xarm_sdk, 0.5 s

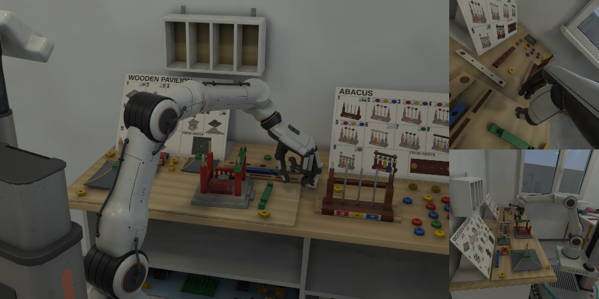R 667 -183 70, 0 0 -100, 32 -95 0, 33, tips 22 39 176, 33 93 178, 9 94 178, -14 57 94, -30 55 85. Base. Camera -636 -694 751, 79 46 -39, 51 -86 1
arm.set_servo_cartesian([666.9, -183.3, 70.1, -179.8, 0.0, 18.4])
arm.set_gripper_position(205)
arm.move_thumb(21.5, 39.4, 176.4)
arm.move_index(33.5, 93.4, 177.7)
arm.move_middle(9.0, 94.0, 178.0)
arm.move_ring(-13.7, 56.8, 93.9)
arm.move_little(-30.0, 55.5, 85.0)
base.move(0.0, 0.0, 0.0)

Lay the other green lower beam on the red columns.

arm.set_servo_cartesian([637.4, -131.1, 80.6, -179.8, 0.0, 16.5])
arm.set_gripper_position(137)
arm.move_thumb(22.6, 50.3, 173.9)
arm.move_index(32.5, 89.0, 176.7)
arm.move_middle(9.0, 88.1, 176.5)
arm.move_ring(-13.8, 57.7, 90.3)
arm.move_little(-30.3, 55.5, 81.3)
